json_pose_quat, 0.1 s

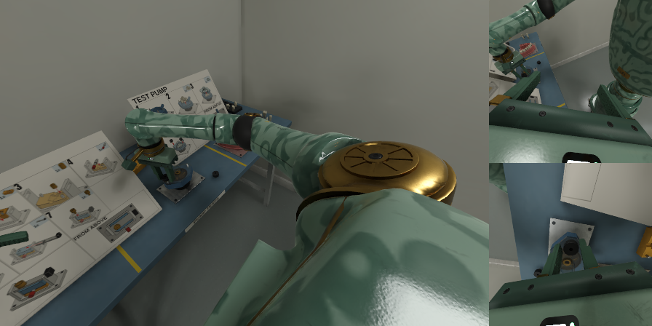R 567 -259 85, 0 0 -100, 92 39 0, 33. L 382 53 279, -29 -84 -46, -81 47 -35, 110. Base. Camera 102 -68 553, 42 -59 -69, -82 -58 0
{"right": {"position": [0.567, -0.259, 0.085], "rotation": [0.001, 0.552, 0.834, 0.000], "gripper": 0.033}, "left": {"position": [0.382, 0.053, 0.279], "rotation": [0.352, 0.347, -0.782, 0.380], "gripper": 0.110}, "base": [0.000, 0.000, 0.000]}

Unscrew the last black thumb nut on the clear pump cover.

{"right": {"rotation": [0.002, 0.615, 0.788, 0.002]}, "left": {"position": [0.382, 0.053, 0.278]}}
